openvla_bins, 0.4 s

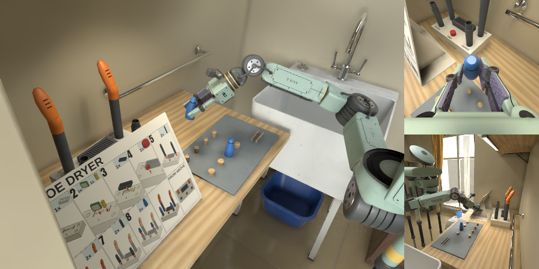R -34 -84 965, -80 56 22, -21 -60 77, 32. Base. Camera 1514, 6 -79 -61

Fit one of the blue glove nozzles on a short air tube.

62 136 88 128 83 106 0 128 128 128
